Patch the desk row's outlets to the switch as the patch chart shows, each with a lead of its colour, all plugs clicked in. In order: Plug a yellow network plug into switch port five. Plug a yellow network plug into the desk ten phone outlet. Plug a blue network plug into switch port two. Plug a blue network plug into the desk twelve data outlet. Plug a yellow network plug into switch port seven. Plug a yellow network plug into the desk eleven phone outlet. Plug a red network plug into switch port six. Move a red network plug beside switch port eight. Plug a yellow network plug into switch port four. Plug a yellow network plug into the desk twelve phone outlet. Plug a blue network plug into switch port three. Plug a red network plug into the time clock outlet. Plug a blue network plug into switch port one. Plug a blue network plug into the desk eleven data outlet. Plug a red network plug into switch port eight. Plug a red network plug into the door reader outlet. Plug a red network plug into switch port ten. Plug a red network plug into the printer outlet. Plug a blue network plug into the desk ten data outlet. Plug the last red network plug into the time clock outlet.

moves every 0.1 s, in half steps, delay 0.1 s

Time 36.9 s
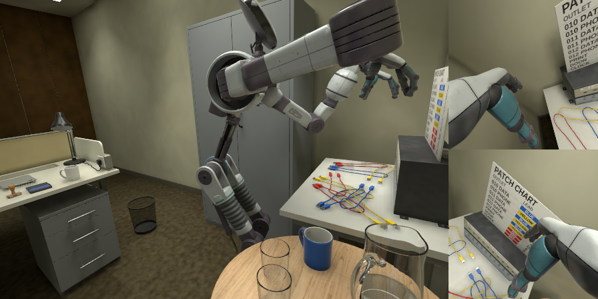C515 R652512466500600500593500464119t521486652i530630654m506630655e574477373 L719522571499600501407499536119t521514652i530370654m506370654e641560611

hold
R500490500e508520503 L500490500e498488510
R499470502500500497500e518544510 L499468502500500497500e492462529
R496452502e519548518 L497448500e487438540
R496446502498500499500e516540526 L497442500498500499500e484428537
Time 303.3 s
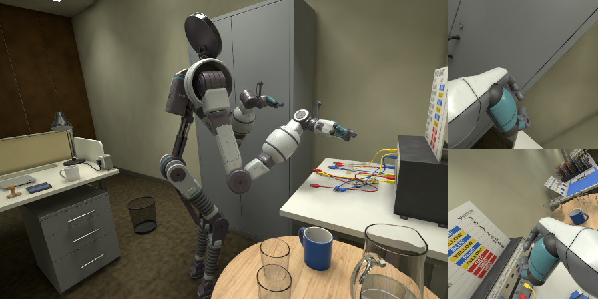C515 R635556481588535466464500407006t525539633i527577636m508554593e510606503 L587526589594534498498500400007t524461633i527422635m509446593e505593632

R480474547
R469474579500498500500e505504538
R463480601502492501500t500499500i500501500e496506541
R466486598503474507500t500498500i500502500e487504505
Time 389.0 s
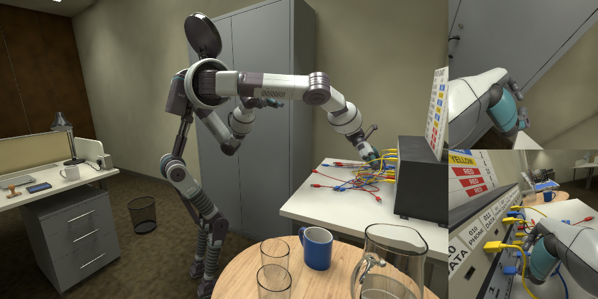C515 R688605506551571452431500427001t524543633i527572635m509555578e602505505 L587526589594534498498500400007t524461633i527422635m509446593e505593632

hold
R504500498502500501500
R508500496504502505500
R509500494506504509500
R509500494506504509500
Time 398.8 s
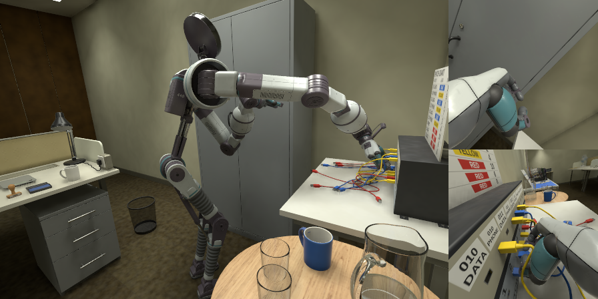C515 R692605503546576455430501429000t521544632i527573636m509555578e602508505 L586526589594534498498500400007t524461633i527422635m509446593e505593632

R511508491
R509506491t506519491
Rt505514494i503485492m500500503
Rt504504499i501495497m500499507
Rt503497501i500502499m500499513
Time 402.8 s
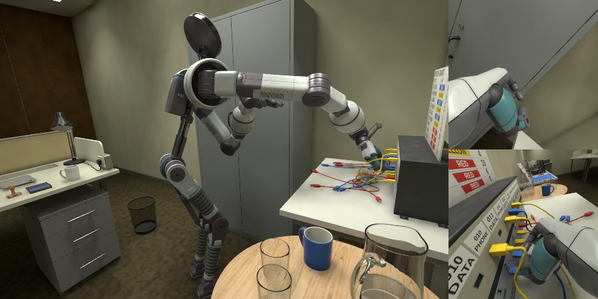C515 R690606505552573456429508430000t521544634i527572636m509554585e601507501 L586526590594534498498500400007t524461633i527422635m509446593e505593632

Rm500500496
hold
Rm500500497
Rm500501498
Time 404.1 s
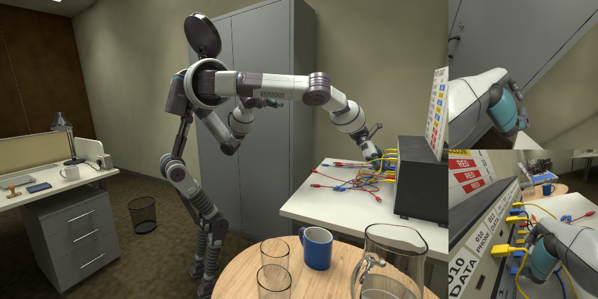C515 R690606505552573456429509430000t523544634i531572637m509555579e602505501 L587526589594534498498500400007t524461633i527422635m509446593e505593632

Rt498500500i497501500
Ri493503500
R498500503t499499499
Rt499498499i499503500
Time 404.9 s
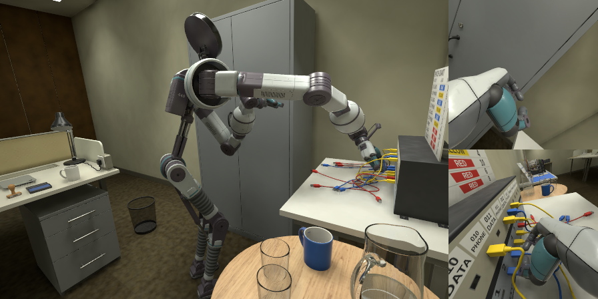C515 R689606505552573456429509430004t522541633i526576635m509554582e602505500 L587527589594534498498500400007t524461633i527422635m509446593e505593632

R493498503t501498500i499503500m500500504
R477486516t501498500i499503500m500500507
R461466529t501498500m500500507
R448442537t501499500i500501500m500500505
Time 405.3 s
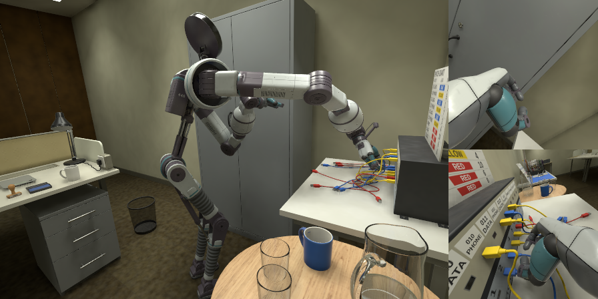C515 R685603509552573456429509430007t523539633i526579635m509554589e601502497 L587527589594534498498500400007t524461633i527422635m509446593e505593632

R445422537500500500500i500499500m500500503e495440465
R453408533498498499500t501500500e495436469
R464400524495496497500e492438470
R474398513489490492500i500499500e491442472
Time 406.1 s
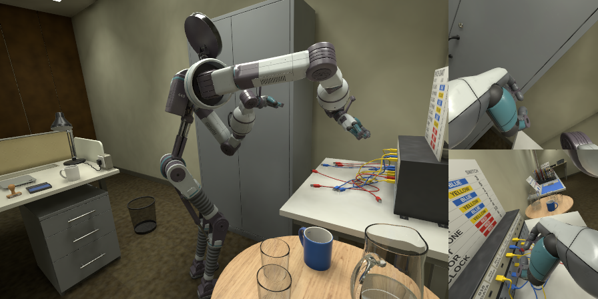C515 R673561516569558458444506417007t524539633i526578635m509554593e596477482 L587527589594534498498500400007t524461633i527422635m509446593e505593632

R508406481478478475500
R514404476480478476500e476452464
R517406473483480479500e473452462
R518416474487484484500e475460466
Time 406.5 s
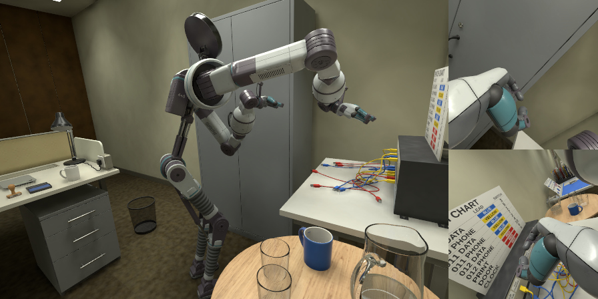C515 R676539511584540464460501408007t524539633i526578635m509554593e591467474 L587527589594534498498500400007t524461633i527422635m509446593e504593632

R518430478492490487500
R514452483
R512464489
R507484493498500499500
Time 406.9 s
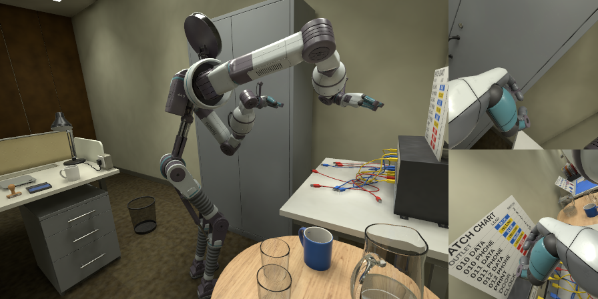C515 R679527507588535466464500407007t524539633i526578635m509554593e587462469 L587526589594534498498500400007t524461633i527422635m509446593e505593632

hold
hold
hold
R500500500 B500500497
B501500489
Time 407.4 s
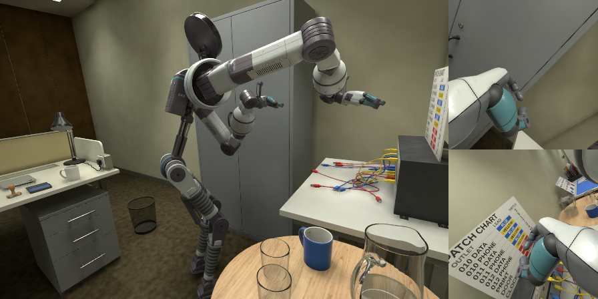C515 R679527507588534466464500407007t524539633i526578635m509554593e587462469 L587527589594534498498500400007t524461633i527422635m509446593e505593632

B502501479
B503501469
B504501460
B505501451
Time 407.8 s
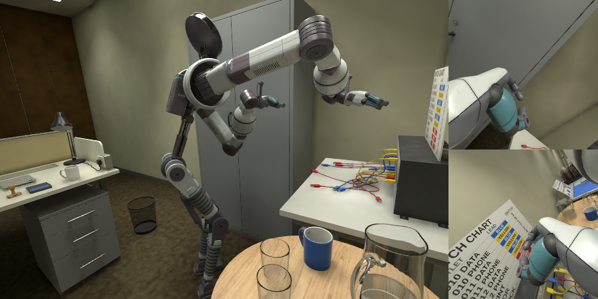C515 R675526491585534460457500410007t524539633i526578635m509554593e579462458 L589527580594534491491500400007t524461633i527422635m509446593e511593628

B506502443
B507502436
B508502431
B508502427
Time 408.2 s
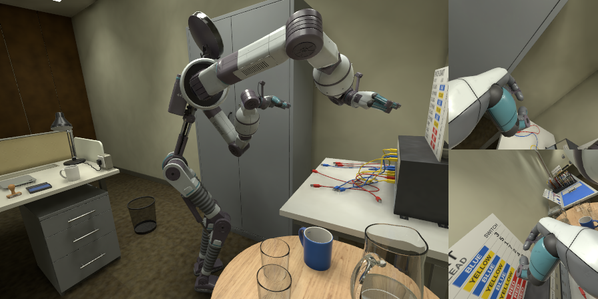C515 R660526453576534445442500419007t524539633i526578635m509554593e558462437 L591527557591534475473500404007t524461633i527422635m509446593e524593617

B508502423
B508501421
B508501420
B508502421
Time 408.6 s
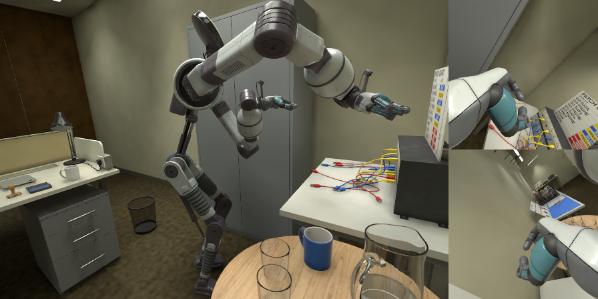C515 R631526409562534429424500435007t524539633i526578635m509554593e527462417 L588527526582534454452500413007t524461633i527422635m509446593e537593600

B508502423
R500498503500500500500 B508502426
B508502430
B507502435
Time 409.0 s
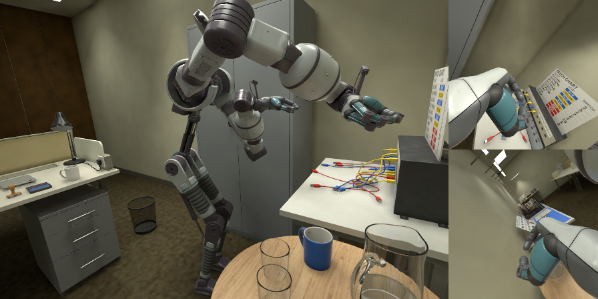C515 R592526374544534417411500454007t524539633i526578635m509554593e494462406 L578527497569534437433500426007t524461633i527422635m509446593e545593582

B506501442
B505501450
B504501458
B503501467
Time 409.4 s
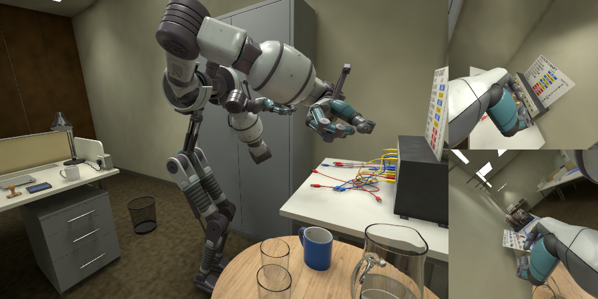C515 R560527354529534411405500469007t524539633i526578635m509554593e470462403 L566527478558534426421500439007t524461633i527422635m509446593e548593568

B502501477
B502500487
hold
hold
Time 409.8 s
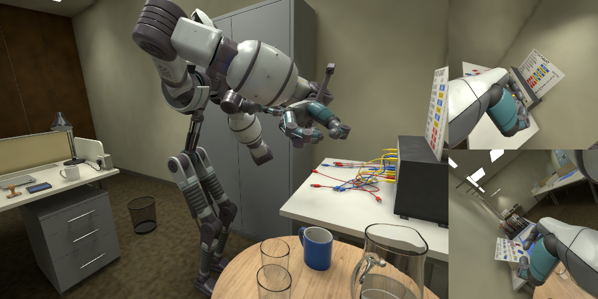C515 R547526349524534409403500475007t524539633i526578635m509554593e463462402 L561526472553534422417500444007t524461633i527422635m509446593e549593564

hold
hold
hold
hold
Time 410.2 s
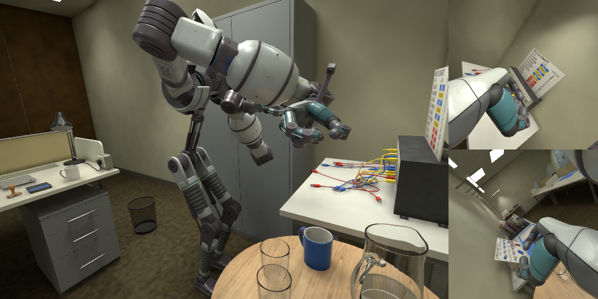C515 R548526349523534409403500475007t524539633i526578635m509554593e463462402 L561526472553534422417500444007t524461633i527422635m509446593e549593564

hold
L524516497e522498518
L552534492502500501500e504514539
L579550492503500502500e467534555
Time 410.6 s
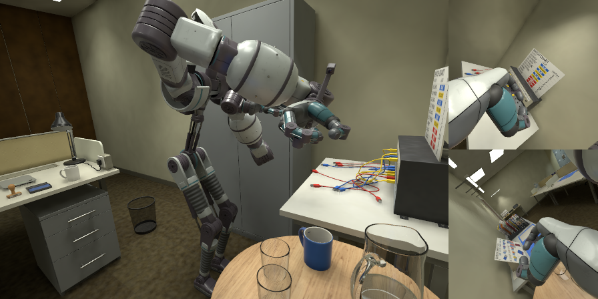C515 R547526349523534409403500475007t524539633i526578635m509554593e463462402 L565529471553534423418500443007t524461633i527422635m509446593e550594568

L593564489505502503500t500501500i499499500e476530559
L598572488507502505500t500505500i499495500e510516558
L601572488508502506500e525504552
L601574488510502507500e528498544
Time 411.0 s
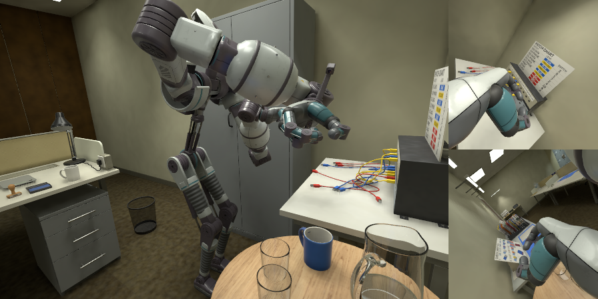C515 R547526349523534409403500475007t524539633i526578635m509554593e463462402 L584543469551540424417500444011t524464633i526419635m509446593e550598580

L598574488510502507500e529496539
L596576489511502505500e528494534
L596578489513502506500e529492528
L593580489511502508500e528492522
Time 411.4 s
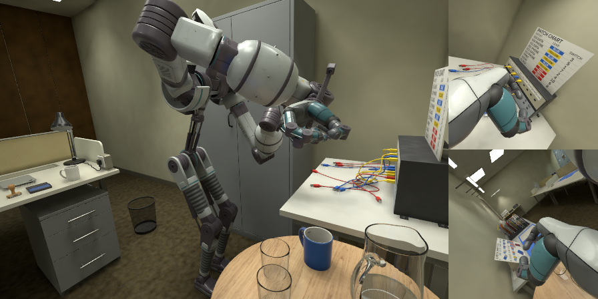C515 R548526349523534409403500475007t524539633i526578635m509554593e463462402 L606560466548549427416500446014t524466633i526417635m509446593e556596587

L593580489510502507500e526490518
L591582488510502507500e525488513
L588586489510502507500e526488508
L585590491511502505500e524488504
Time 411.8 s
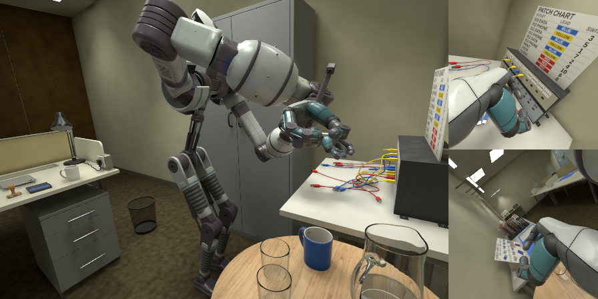C515 R548526349523534409403500475007t524539633i526578635m509554593e463462402 L626579463544557430415500447014t524466633i526417635m509446593e562594590

L583592490511502505500e520488499
L577594491508502506500e517488497
L569598492507500505500e513492495
L555592495e506494495
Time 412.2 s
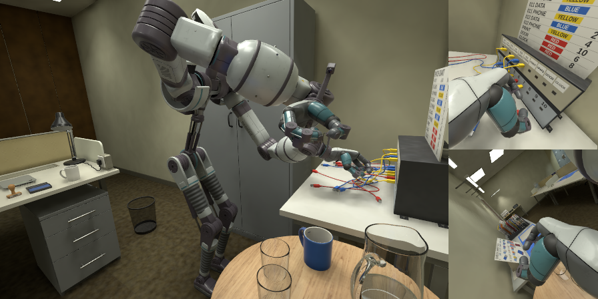C515 R548526349523534409403500475007t524539633i526578635m509554593e463462402 L643600461540563434415500448014t524466633i526417635m509446593e566592589

L539582496e501498496
L523564499
L510548500
L503524500
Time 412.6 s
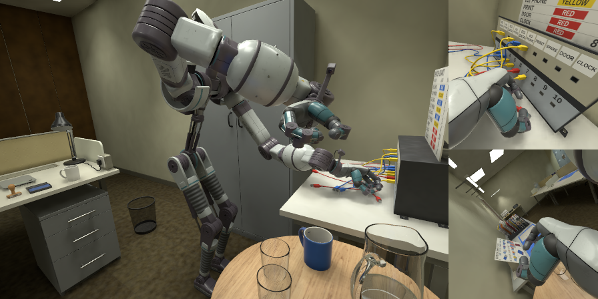C515 R548527349523534409403500475007t524539633i526578635m509554593e463462402 L650616460540564435415500448014t524466633i526417635m509446593e565592588

hold
hold
L504506491
L507512483
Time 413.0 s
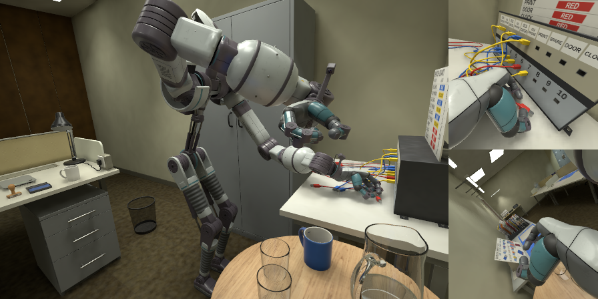C515 R548526349523534409403500475007t524539633i526578635m509554593e463462402 L650618460540564435415500448014t524466633i526417635m509446593e565592587

L507514483
L504516491
L502510497
hold
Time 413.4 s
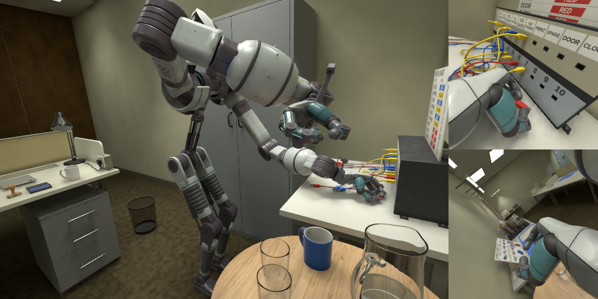C515 R548526349523534409403500475007t524539633i526578635m509554593e463462402 L652620457540564435415500448014t524466633i526417635m509446592e564591584

Lt500498500i500502500
Lt500495500i500505500
hold
Li501505500
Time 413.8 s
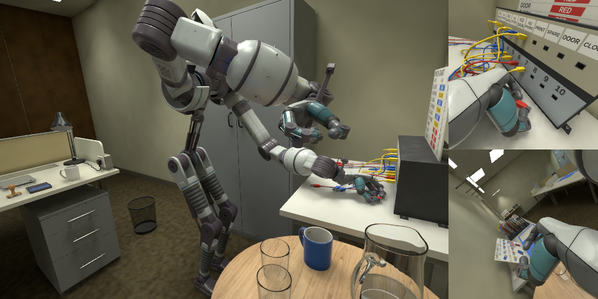C515 R547526349523534409403500475007t524539633i526578635m509554593e463462402 L652620457540564435415500448010t524463633i526420636m509446592e564591584

Lt501496498i501507497m500500499
Lt502488494i503513493m500500496
L497504500t502481491i503518490
L484502501i503516492m500500496
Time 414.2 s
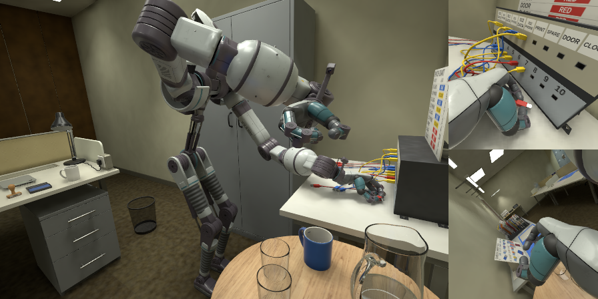C515 R548526349523534409403500475007t524539633i526578635m509554593e463462402 L652621457540564435415500448002t525459632i527426633m509446590e564591584

L467500502t502485493i503515493m500500496e490508510
L453498504t501488495i502512495m500500496e485512514
L446498504500500500500t501490495i502511495m500500496e478516514
L442500503t501492496i502509496m500500496e474518513
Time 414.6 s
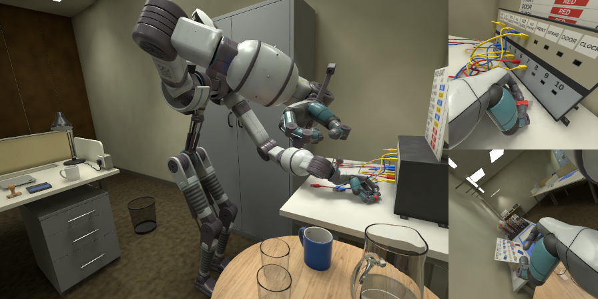C515 R548526349523534409403500475007t524539633i526578635m509554593e463462402 L644620458540564435415500448000t525456632i527428634m509446584e561594587

L443500502t501490495i502511495m500500496e473516511
L452500503t501488494i502513494e476514510
L462502503t501490495i501510495m500499499e480510508
L477502501t501496498i501503498m500500501
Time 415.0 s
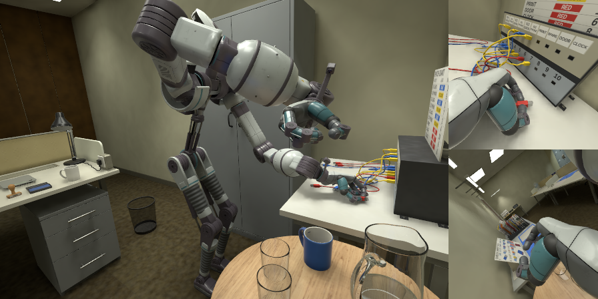C515 R547526349523534409403500475007t524539633i526578635m509554593e463462402 L632620459540564435415500448000t525457632i527428634m509446580e556597589

Lt501500500i501500500
Lt501501500i501499500
Lt500501500i500499500m500500501
Lt500501500i500499500
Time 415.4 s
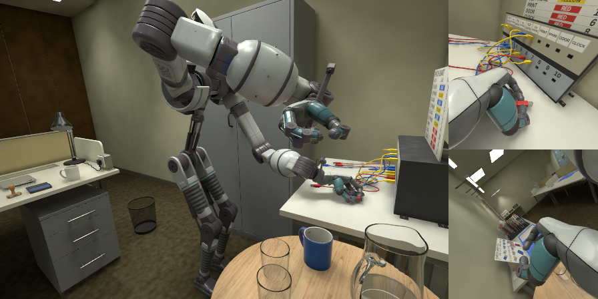C515 R548526349523534409403500475007t524539633i526578635m509554593e463462402 L631621459540564435415500448001t525458632i528426635m509446581e555597589

Lt500503499i500497499
Lt500508500i499492499m500500503
Lt500510501i498491500m500500507
Lt499506501i498494501m500500508
